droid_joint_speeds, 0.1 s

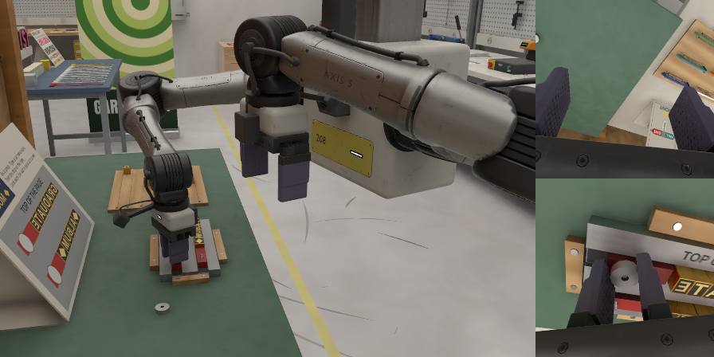R joints 86 32 -106 118 78 -76 -99, 415 -98 43, 0 0 -100, 12 -99 0, 24. L joints 107 59 -83 127 111 -102 71, 380 251 309, 0 0 -100, 0 100 0, 94. Torso joints 329. Base. Camera 706 846 551, -44 -83 -34, -88 47 0

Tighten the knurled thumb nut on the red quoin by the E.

[-0.17, 0.01, 0.21, -0.04, -0.07, -0.15, 2.11, 0.84, 0.00, 0.01, 0.00, -0.01, 0.00, -0.01, -0.02, 0.00, 0.001, 0.000, 0.000, 0.00]
